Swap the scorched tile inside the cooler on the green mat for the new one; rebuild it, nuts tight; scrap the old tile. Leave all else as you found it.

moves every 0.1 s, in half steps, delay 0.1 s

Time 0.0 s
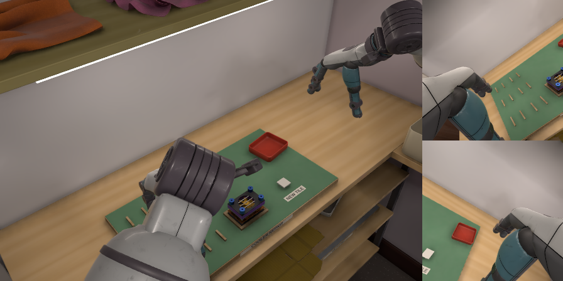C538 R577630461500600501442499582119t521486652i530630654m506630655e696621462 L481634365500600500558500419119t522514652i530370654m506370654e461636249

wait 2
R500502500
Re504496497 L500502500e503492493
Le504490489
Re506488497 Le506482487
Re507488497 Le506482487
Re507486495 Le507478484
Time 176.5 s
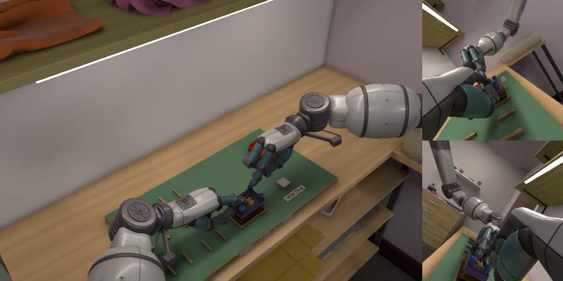C538 R523666425448575460442434453000t530555600i526560654m508555593e674632444 L500685406537588531432548445000t545405617i540364650m508450580e473646268

R498494509517536464500 L493476495495496507500
R499494506516532468500e508410539 L487476486495492507500i497512503
R499496504513528471500i500499500 L486478478495490505500i499505501
R499496504511526473500 L483476477495490505500i500501500
R497494507513526473500e482440524 L481476473494486503500i502493498
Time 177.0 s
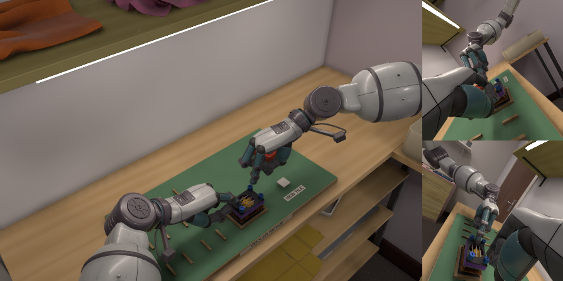C538 R523666427463591482416459466000t530555600i526560654m508555593e676613453 L497679404533590530433544440000t545405617i537379654m508450580e469641265

R499498506513526473500e482478510 L475476464495480505500i503488497
R499500504513528471500e478512500 L471478455495478505500i503487496
R497498505511526475500e477526498 L468474449493476505500
R497498505507518484500 L460468441491470506500
L460468439491470508500
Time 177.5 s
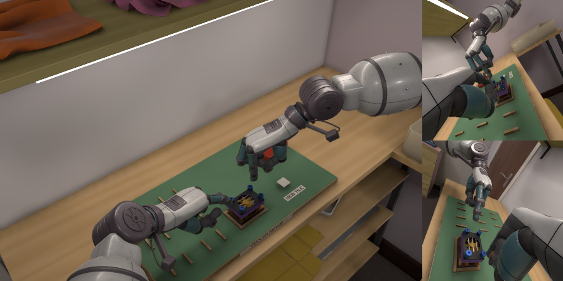C538 R523666429481598497403481483000t530554600i526560654m508555593e671607456 L490673393523593530444538427000t545405617i540365650m508450580e466632251

L474478460495482505500
L493494485
hold
L498504502500500500500
hold
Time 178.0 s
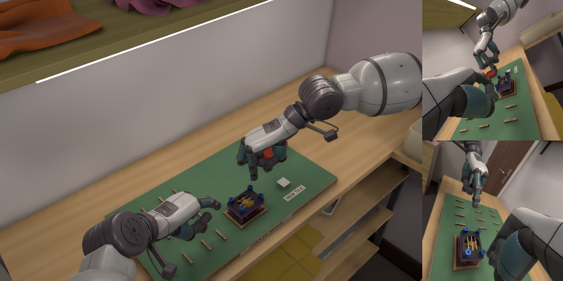C538 R524666430482598498403482484000t530554600i526560654m508555593e670608456 L485669387517594529451534419000t545405617i540364650m508450580e464623240

R500500498
hold
hold
R502500498
R502498498
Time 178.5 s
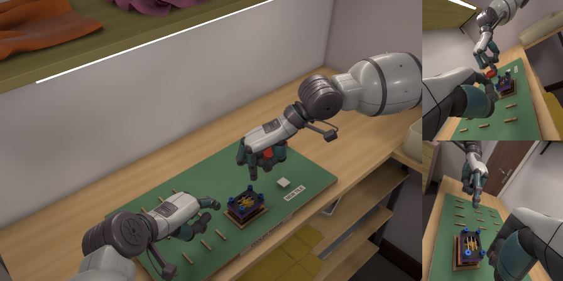C538 R524666430482598498403482484000t530554600i526560654m508555593e670608456 L485669387517594529451534419000t545405617i540364650m508450580e464623240

hold
hold
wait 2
Rt500501503i499505501
Rt499498523i497523505
Rt495476547i496541505
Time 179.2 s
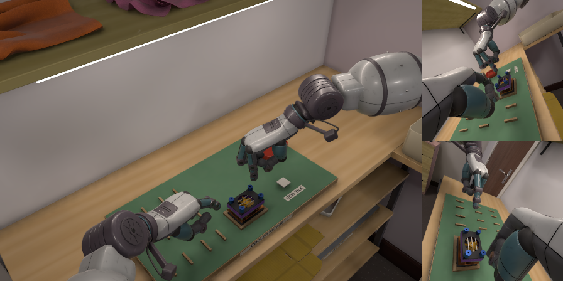C538 R524665429482598498403482484000t530554601i526561654m508555593e670608456 L485669387517594529451534419000t545405617i540364650m508450580e464623240

Rt492442549i496554501
Rt493436530i498548496
Rt497458509i500532494
Rt499481498
Rt500493498
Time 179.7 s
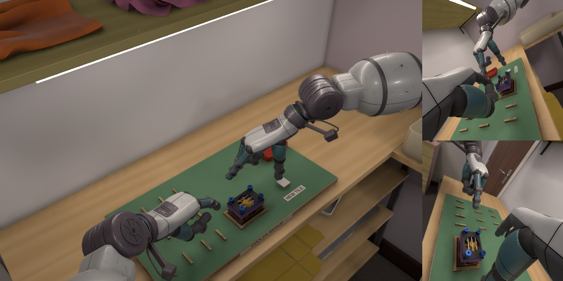C538 R524665429482598498403482484078t522492654i521627654m508555593e670608456 L485669387517594529451534419000t545405617i540364650m508450580e464623240

Rt500499500i500501500
R497504494501514494500t500505500i500496501
R490508490499536486500t500510501i500493502
R483510485500554478500t500512500i500490501 L500500500
R479510486499562476500i500489501
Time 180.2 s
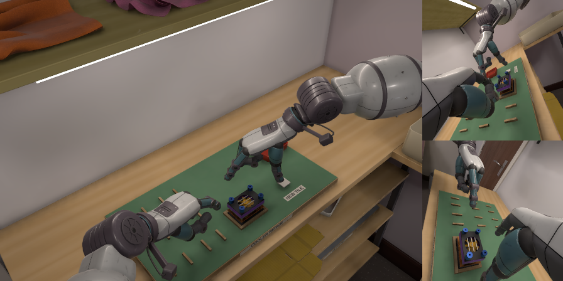C538 R523667428488599499401488499075t522494653i522624654m508555593e668610456 L485669387517594529451534419000t545405617i540364650m508450580e464623240

R481506487500552482500t500506500i500489500
R490504492502528489500i500490500
Rt500500498i500490500
Rt500504499i500489494
R502500500500500500500t500508500i501489489
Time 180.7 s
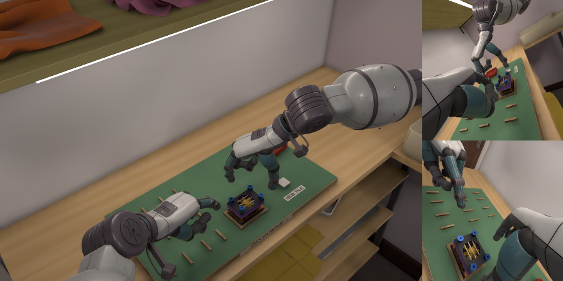C538 R521668427499600501404499527057t522503653i522607655m508555593e657616455 L485669387517594529451534419000t545405617i540364650m508450580e464623240

Rt500509499i502490484
Rt500510494i502491486 Lt499508510i499501501m500501505
Rt501512485i502491491 L500500500t496532528i497503502m499499529
Rt502511481i502491496 Lt488578539i495506504m500468564
Rt502508486i501494499 Lt483592527i494508504m501429567
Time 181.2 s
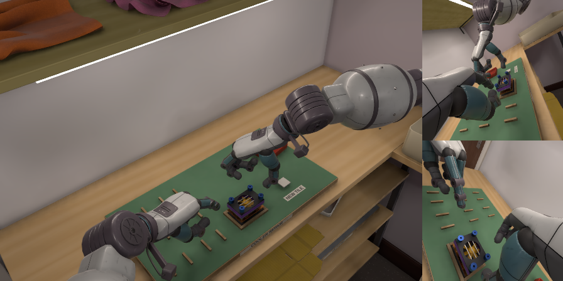C538 R521668426499600501404499527032t523519644i525589636m508555593e657616455 L485669387517594529451534419000t543421635i538366651m507452597e464623240

Rt501508493i501495500 Lt484571510i496504502m502430544
Rt500509498i500495500 Lt487542496m501453512
Rt500509499 Lt492520496m501476500
Ri500497500
R500502500t500502500 Lt498499500i500503501m500501500
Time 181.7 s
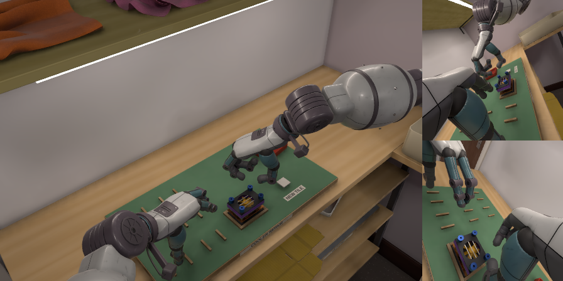C538 R521668426499600501404499527015t524532633i526581635m508555593e657616455 L485669387517594529451534419118t522511653i534371654m509374655e464623240

R500514500t500501500 Lt500493501i500507501m500511500
R500530500t500502500 Lt500489501i500510501
R500530500t500499500i500498500 Lt500489501i500511500m500509500
R500516500t501503499i501496499m500500497 Lt500489500i500510500m500509500
Rt500502500i500500501m500500499 Lt500489500i500510500m500510500
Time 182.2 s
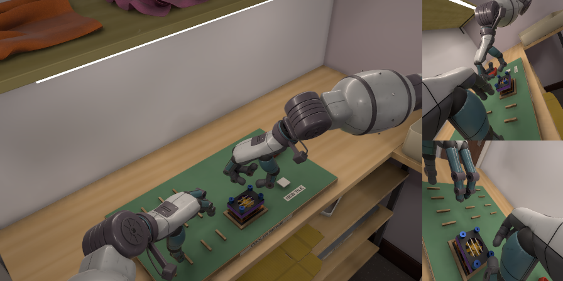C538 R521672427499600501404499527012t524534633i526579635m508555593e657619454 L485669387517594529451534419096t521501654i533383655m509384655e464623240

Rt500502500i500502500 Lt500490500i500510500m500511500
Ri500502500m500500502 Lt500490500i500510500m500511500
Ri500501500m500500501 Lt500491500i500510500m500505500
Lt500498500i500504500m500505500
L498500500t500498500i500504500
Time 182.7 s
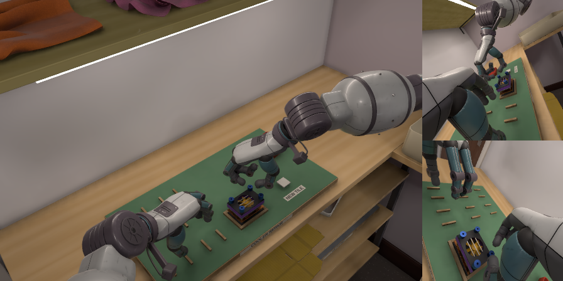C538 R521672426499600501404499527010t524537633i526580635m508555593e657619454 L485669387517594529451534419067t521486654i533398655m509398655e464623240

R500500502 Lt500501500i500501500m500502500
Lt500492499i500505499m500504498
Lt500499500i500501500m500500499
Lt500498500i500502500m500501500
Lt500502500i500499500m500498501
R500506500 Li500499500
